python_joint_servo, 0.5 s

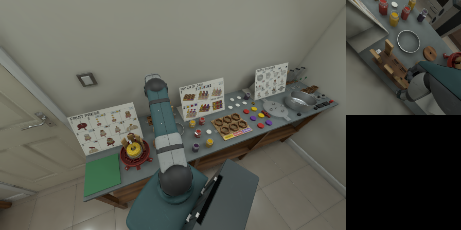R joints 39 62 63 55 169, 574 -422 154, 53 -28 -80, -71 38 -60, 2, tips 16 36 123, 23 52 77, 5 53 80. Torso joints 753. Base. Head -53 49. Camera -13 110 902, 40 -53 -75, -80 -60 0
arm.servo_j([0.674, 1.085, 1.097, 0.962, 2.955])
arm.gripper.move(0.002)
arm.move_thumb(0.016, 0.036, 0.123)
arm.move_index(0.023, 0.052, 0.077)
arm.move_middle(0.005, 0.053, 0.080)
torso.move(0.753)
base.move(0.000, 0.000, 0.000)
head.move(-0.926, 0.853)

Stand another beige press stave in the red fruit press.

arm.servo_j([0.674, 1.164, 1.042, 0.938, 2.956])
arm.gripper.move(0.003)
arm.move_thumb(0.016, 0.035, 0.124)
head.move(-0.925, 0.853)
